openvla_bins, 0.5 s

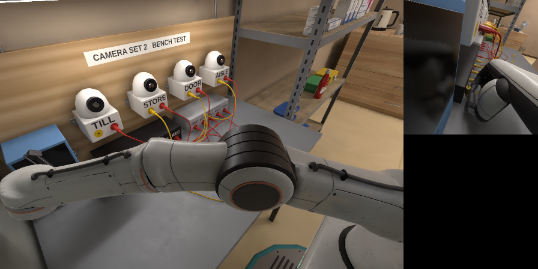R -288 148 654, -18 48 86, 73 -52 44, 0, tips 24 58 152, 27 72 154, 10 64 89, -14 62 79, -31 59 72. Base. Camera 1344, 0 -78 -63

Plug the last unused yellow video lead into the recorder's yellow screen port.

133 129 127 127 117 126 0 125 109 137 123 150 139 127 126 137 128 126 132 129 126 134 128 128 128
